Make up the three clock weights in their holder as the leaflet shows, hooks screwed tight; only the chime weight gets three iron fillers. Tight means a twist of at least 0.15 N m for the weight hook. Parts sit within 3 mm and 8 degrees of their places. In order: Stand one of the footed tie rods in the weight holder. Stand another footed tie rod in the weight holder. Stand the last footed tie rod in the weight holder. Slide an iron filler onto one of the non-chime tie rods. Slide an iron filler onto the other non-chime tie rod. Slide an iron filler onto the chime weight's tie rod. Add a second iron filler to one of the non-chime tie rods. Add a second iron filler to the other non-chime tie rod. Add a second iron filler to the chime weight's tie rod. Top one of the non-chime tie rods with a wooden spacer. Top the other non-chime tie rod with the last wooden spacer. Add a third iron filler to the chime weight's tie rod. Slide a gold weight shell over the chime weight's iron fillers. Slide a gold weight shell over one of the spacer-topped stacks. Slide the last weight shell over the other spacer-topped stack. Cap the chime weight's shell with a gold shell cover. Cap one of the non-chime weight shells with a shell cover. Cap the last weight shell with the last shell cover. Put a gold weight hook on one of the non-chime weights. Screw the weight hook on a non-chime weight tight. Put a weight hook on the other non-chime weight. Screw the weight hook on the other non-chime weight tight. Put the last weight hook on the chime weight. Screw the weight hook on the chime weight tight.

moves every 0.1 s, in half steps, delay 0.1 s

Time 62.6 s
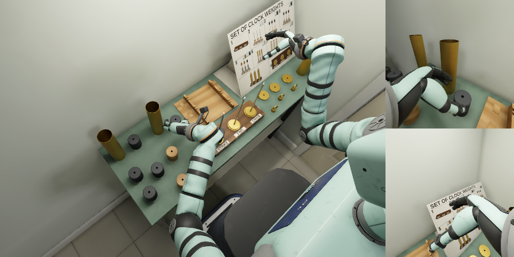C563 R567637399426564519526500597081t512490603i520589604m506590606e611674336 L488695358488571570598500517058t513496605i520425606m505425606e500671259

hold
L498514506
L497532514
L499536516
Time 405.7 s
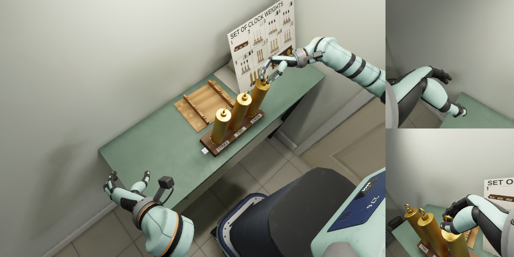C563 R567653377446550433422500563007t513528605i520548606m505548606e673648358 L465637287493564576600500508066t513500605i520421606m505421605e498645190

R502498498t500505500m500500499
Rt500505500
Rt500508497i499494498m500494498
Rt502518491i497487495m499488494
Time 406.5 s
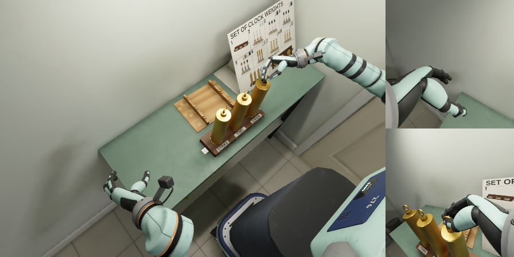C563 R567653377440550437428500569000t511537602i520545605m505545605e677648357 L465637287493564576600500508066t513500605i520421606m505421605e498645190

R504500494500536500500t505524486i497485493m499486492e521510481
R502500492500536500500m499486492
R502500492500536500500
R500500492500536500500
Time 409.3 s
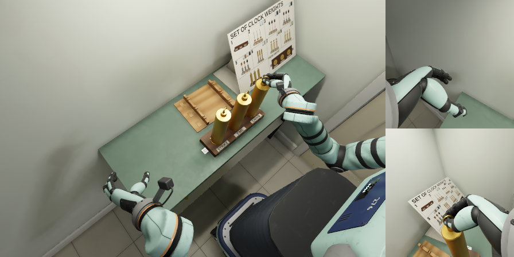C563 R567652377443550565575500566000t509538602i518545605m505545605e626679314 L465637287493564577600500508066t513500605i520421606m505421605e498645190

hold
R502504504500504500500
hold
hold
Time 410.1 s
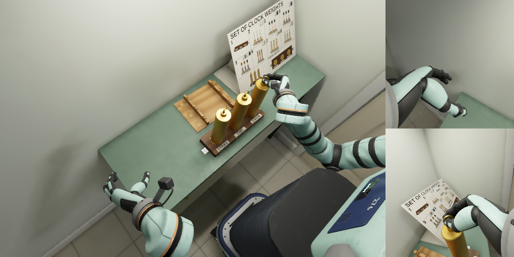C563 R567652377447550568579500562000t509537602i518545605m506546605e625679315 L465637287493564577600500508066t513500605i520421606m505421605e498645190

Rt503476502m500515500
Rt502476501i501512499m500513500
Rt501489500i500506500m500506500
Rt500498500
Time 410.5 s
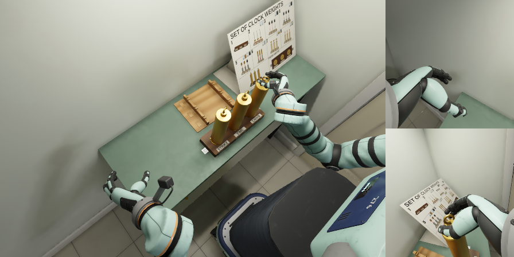C563 R567653378447550569579500561036t513514604i520562605m505562605e625679315 L465637287493564576600500508066t513500605i520421606m505421605e498645190

R504496498
Rt500503500
R504498500
hold
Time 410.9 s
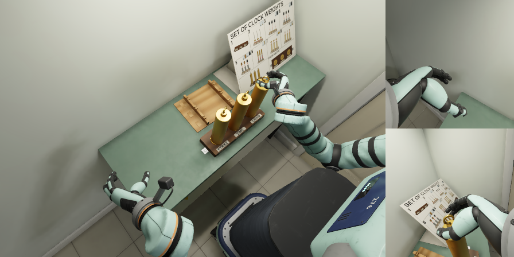C563 R567653377447550569579500561036t513515604i520564605m505564605e625679315 L465637287493564576600500508066t513500605i520421606m505421605e498645190

R504494500
R510468505498492500500e497496518
R517444515498484500500t499497500i500503500m500503500e494492532
R534444532496478500500t499491500i500509500m500509500e508492539
R550456545496472500500t500488500i500511500m500511500e530494544
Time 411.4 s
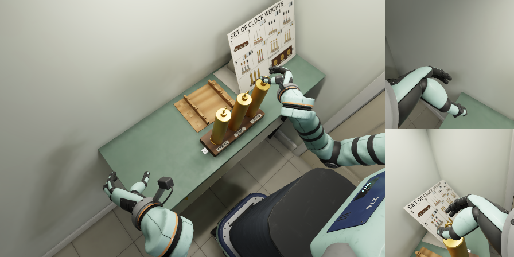C563 R568647379443551565575500566037t513515604i520564605m505564605e625678318 L465637287493564577600500508066t513500605i520421606m505421605e498645190

R559470551496468498500e555496551
R563482552496466496500e579492563
R561488548496466494500i500502500e585490555
R560494541496468492500e580488541
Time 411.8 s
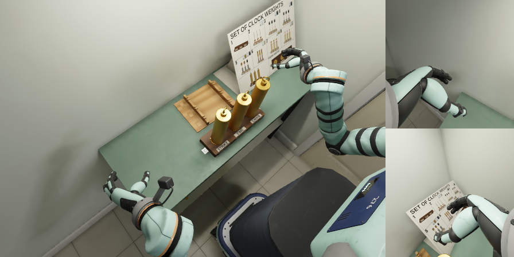C563 R581640391430555545555502584059t513503604i520575605m505575605e641676333 L465637287493564577600500508066t513500605i520421606m505421605e498645190

R560494535497468490500e578484535
R562490532497468488500
R560484529499472490500
R553482525498478492500
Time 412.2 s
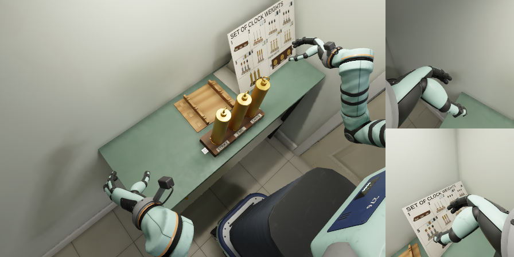C563 R593639397426561528535500594060t513503604i520576605m505575605e653673338 L465637287493564577600500508066t513500605i520421606m505421605e498645190

R531486514498488496500
hold
hold
hold
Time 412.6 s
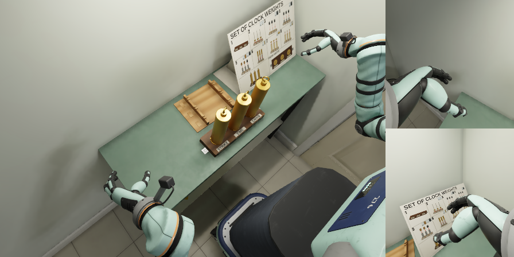C563 R600637401426564519525500597060t513503604i520576605m505575605e660669342 L465637287493564576600500508066t513500605i520421606m505421605e498645190

hold
hold
hold
hold
hold
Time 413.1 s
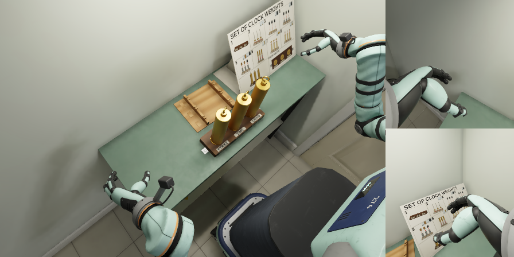C563 R600637401426564520526500597060t513503604i520576605m505575605e660669342 L465637287493564576600500508066t513500605i520421606m505421605e498645190

R500496498
hold
hold
hold
hold
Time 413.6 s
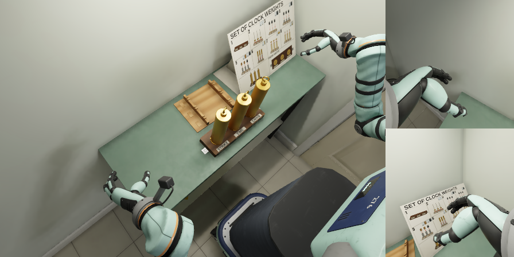C563 R599637400426564519526500597060t513503604i520576605m505575605e660669342 L465637287493564576600500508066t513500605i520421606m505421605e498645190

hold
hold
hold
hold
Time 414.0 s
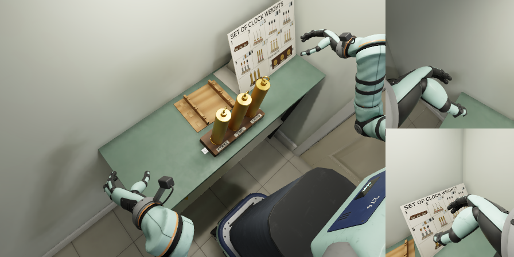C563 R599637400426564520526500597060t513503604i520576605m505575605e660669342 L465637287493564576600500508066t513500605i520421606m505421605e498645190

done
